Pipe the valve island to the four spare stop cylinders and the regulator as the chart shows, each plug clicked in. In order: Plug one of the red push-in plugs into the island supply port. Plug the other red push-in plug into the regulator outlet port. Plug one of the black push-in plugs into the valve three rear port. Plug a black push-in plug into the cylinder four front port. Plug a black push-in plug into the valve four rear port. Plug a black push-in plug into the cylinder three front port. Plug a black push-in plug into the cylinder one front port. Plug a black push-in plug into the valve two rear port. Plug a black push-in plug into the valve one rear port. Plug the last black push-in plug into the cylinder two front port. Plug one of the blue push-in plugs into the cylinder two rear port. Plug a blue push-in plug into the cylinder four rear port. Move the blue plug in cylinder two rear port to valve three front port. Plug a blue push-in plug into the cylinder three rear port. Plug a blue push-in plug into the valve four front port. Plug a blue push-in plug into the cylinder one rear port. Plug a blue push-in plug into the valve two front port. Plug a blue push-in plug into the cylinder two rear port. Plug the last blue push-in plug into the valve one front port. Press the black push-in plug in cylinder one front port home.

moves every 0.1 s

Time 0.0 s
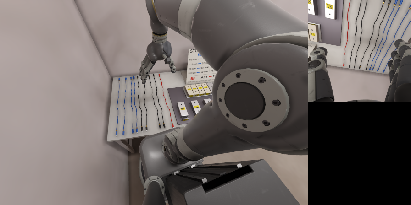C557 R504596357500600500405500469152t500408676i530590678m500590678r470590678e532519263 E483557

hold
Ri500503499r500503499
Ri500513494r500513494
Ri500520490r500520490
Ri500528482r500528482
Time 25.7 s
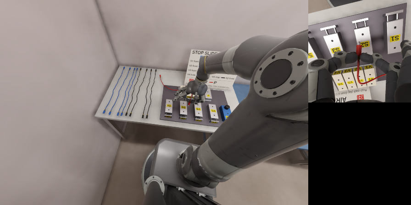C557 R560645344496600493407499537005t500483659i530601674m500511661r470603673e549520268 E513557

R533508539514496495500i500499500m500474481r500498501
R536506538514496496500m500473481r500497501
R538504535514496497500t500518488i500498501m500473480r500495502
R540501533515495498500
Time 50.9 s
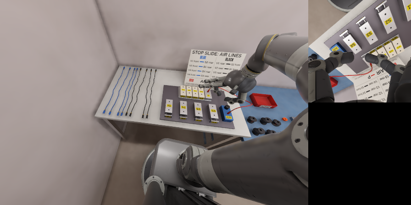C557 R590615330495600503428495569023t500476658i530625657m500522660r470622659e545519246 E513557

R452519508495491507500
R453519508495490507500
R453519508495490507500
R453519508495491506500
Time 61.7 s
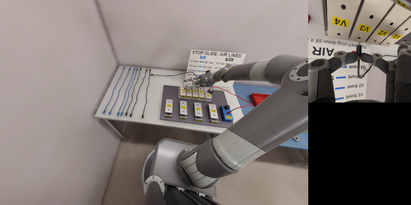C557 R586656394477583550403486479005t500484659i530601674m500512661r470593677e589537283 E513557

R499508500501500502500
R499506501
R499504503e507505501
R499503503
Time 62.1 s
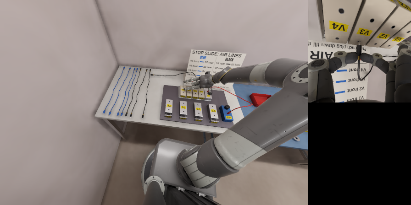C557 R586659395475582551404484479005t500484659i530601674m500512661r470593677e593539284 E513557

R500503503
R499503502
R499503500
R500502498499500499500t500510494i500506496m500483490r500502499
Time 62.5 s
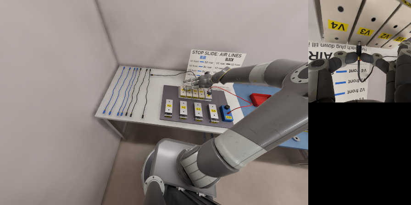C557 R586660396475582551404484479005t500484659i530601674m500512661r470593677e594540285 E513557

R500501497495499497500t500512492m500481487
R499501496492499495500t500514491m500478485
R499501496490499495500t500516490m500475483
R500500495490499494500t500517488m500473480
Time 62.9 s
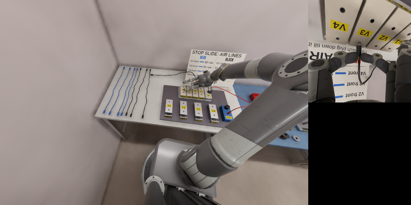C557 R586660395480588543403488478005t500484659i530602674m500512661r470595676e586538289 E513557

R500500495490499494500t500519488m500471479
R499501495489499494500
R499501496489500494500
R499501496489500494500
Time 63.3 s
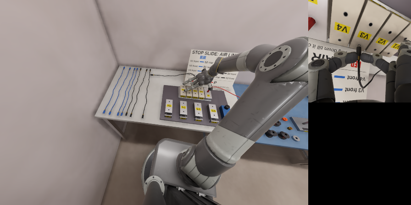C557 R586660393487595529403494478005t500484659i530602674m500511661r470595676e577536294 E513557

R499502496489500494500
R499502497491500494500
R499504498
R500506499498500499500
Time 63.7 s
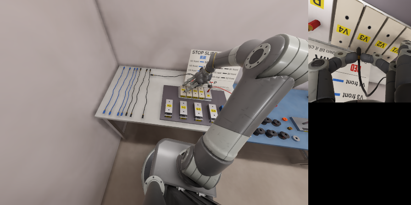C557 R586660392494598518402499479004t500484659i530602674m500511661r470595676e572537299 E513557

R500508498
R500508498
R500509497
R500509498
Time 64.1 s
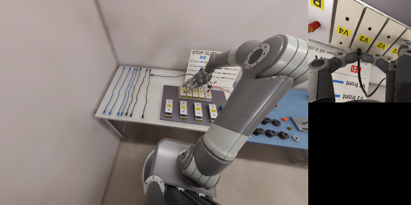C557 R586661392495598518402499478005t500484659i530602674m500511661r470595676e572537299 E513557

R499509500
hold
hold
hold
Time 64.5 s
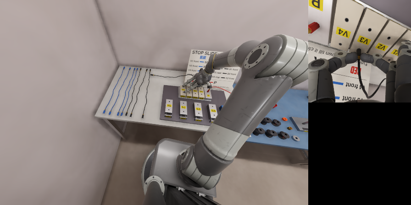C557 R586661392495598518402499478005t500484659i530602674m500512661r470595676e572538300 E513557

hold
hold
R500500501500500500500
hold
hold
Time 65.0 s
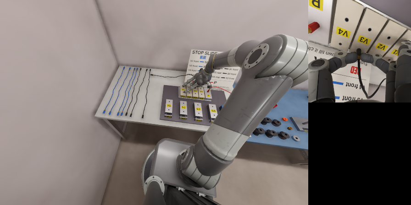C557 R586661391495598518402499479004t500484659i530602674m500511661r470595676e572537299 E513557

hold
R500500500
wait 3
Rt500517489m500474482
Rt500507496i500502499m500488494
Rt500499500i500501500m500501500
Rt500498500m500502500
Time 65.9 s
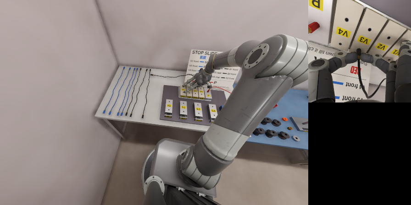C557 R586661391495598518402499478005t500483659i530603674m500511661r470595676e572537299 E513557

Rt500496500m500504500
Rt500495500i500499500m500505500
Rt500497500i500505497m500505500r500507497
Rt500500499i500514491m500503499r500517491
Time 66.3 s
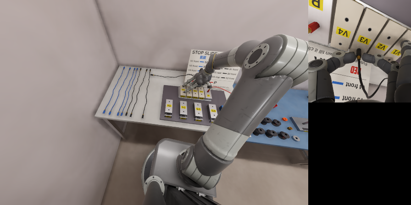C557 R586661391495598518402499478013t500479659i530602674m500516661r470596676e572537299 E513557

Rt500500499r500520488
R500496499499500500500t500496499m500505499r500520486
R501490498i500505496
R501477496i500505496r500510492
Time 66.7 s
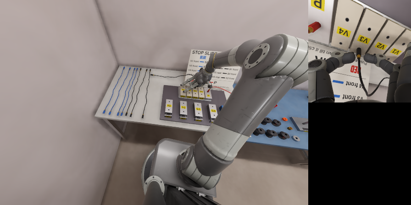C557 R586659391495598517402499478019t500477658i530614666m500520660r470618662e571537298 E513557

R502463493i500505496
R502453492i500505496
R501450492499501501500i500505496
R495458495496507501500i500505496r500501499
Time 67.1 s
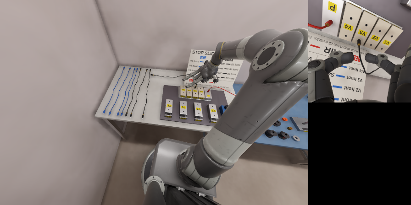C557 R586640388495598517402498479023t500476658i530616664m500522660r470624658e567530289 E513557

R487470499493513501500i500505496
R481483503492516502500i500505496
R481492505492517503500i500505495
R482496505492517503500
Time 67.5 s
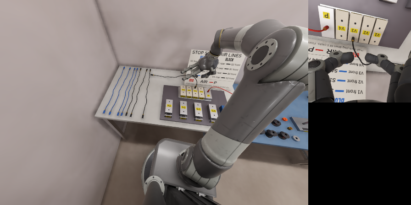C557 R580631388495600508400495502023t500475658i530621660m500522660r470625657e563530291 E513557

R481498505493517503500i500504496
R480500506493517503500
R480501507493517504500
R480502509494517504500
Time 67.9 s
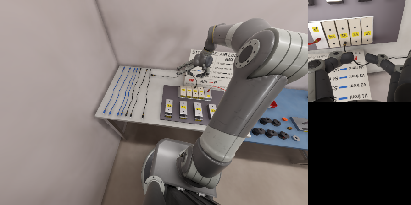C557 R571631390491600499405491529023t500475658i530621660m500522660r470625657e562533297 E513557

R479502509494517504500
R478503511495517505500i500505496
R478505513495517505500
R477505514495517505500
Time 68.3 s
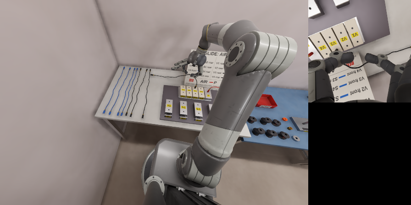C557 R561632395483598494416489554023t500475658i530624658m500522660r470625657e560538305 E513557

R476506516495517505500i500501499
R475507517495517506500
R475508519496517506500
R474509520496516506500
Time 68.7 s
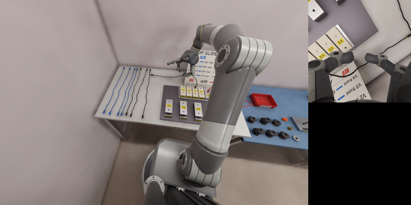C557 R550635403474596492434488575023t500475658i530625656m500522660r470625657e559544313 E513557

R474509520496516506500
R474510521497517506500
R475510521498518506500
R476510520499517506500
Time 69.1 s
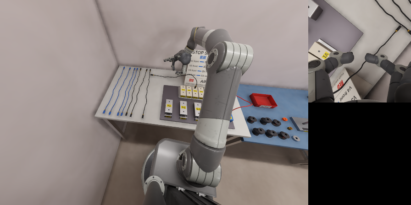C557 R538639412464593494457489590023t500475658i530625656m500522660r470625657e557551320 E513557

R477510520499517507500
R478510520500518507500
R479510520500518507500
R479510519501517507500
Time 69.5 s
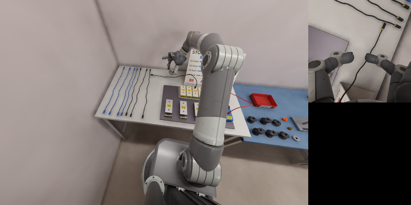C557 R528644421455589503483489598023t500475658i530625656m500522660r470625657e555555324 E513557

R480510520501517507500
R481511519501518506500
R481511519502518506500
R480511518503518506500
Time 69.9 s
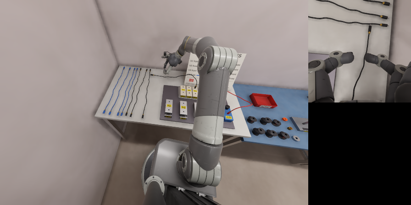C557 R519649429449585516511488599023t500475658i530625656m500522660r470625657e553557325 E513557

R481513518504518506500
R480515519504518506500
R479518519504518506500
R479521518504515505500
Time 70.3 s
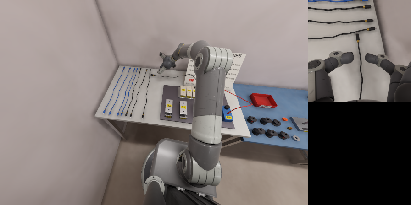C557 R509655438448579532538487592023t500475658i530625656m500522660r470625657e550558327 E513557

R481524515503513503500
R486523512502509502500
R491521510501504501500
R498514508
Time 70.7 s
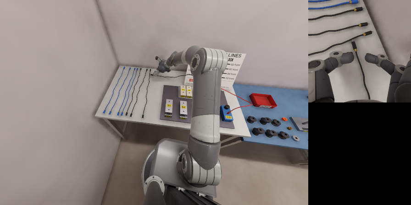C557 R502664442451575545551483584023t500475658i530621660m500522660r470625657e548560329 E513557

R501508507i500505495
R502506506495498501500i500505495
Ri500506494
hold
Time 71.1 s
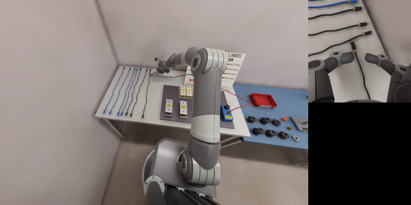C557 R502665443452574547552481583023t500475658i530622659m500522660r470625657e549560329 E513557

R499504502494496502500i500507494
R493502496493493502500
R484499487491489503500
R474495477491485503500
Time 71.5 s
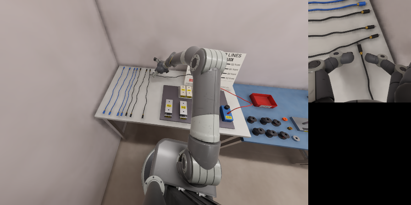C557 R496664437446576537544488589023t500475658i530629653m500522660r470625657e548560328 E513557

R469494469491483502500i500498502
R468494467492482502500i500496503
R473505472494485502500i500496503e491506504
R480517480495489502500i500498502e493512508
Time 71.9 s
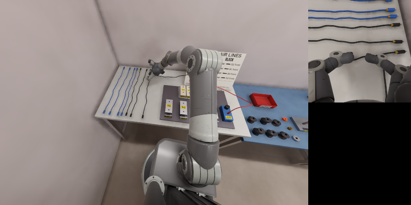C557 R484665424438577516523498597023t500475658i530624657m500522660r470625657e545561329 E513557

R489521488497493501500e498514509
R496519495
R499513498
R499506499
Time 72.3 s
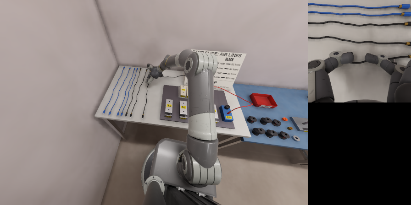C557 R482672422437577512519500598023t500475658i530625657m500522660r470625657e544566332 E513557

R500504500
R500504500
R500503500
R500502500
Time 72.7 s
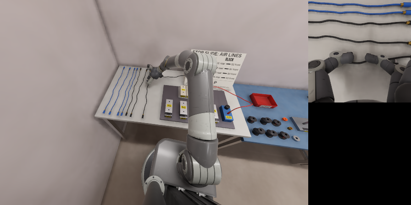C557 R482673422437576512519500598023t500475658i530625657m500522660r470625657e544567333 E513557

hold
hold
R500500498
R500500496
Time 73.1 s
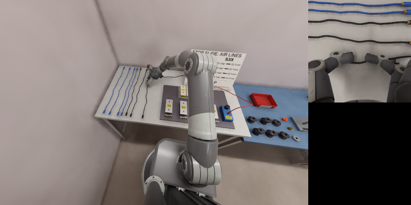C557 R482674422437576512519500598023t500475658i530625657m500522660r470625657e544567333 E513557

R500499496
R499499496
R499500495
R499501495
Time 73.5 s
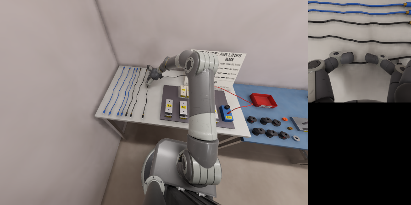C557 R481674420437577512519500598023t500475658i530625657m500522660r470625657e545565332 E513557

R500500495
R499500494
R498500491
R498500488
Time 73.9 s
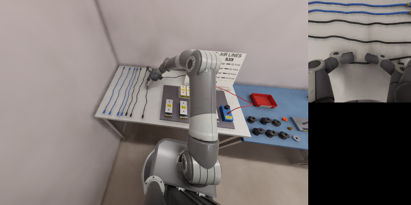C557 R481674416437576513519499598023t500475658i530625657m500522660r470625656e545563331 E513557

R498500488
R498500490
R498500493
R499500494
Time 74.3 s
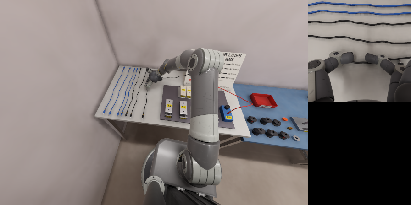C557 R480674412437576513519499598023t500475658i530625657m500522660r470625656e546560329 E513557

Rr500499501
R500499499
R502492502
R504482505
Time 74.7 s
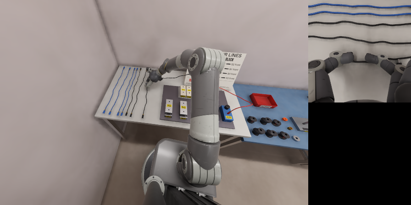C557 R480671413437576513519500598023t500475658i530625657m500522660r470624657e546559328 E513557

R514477516501499498500
R524478528502498497500
R531486536502497496500
R534494538502497496500
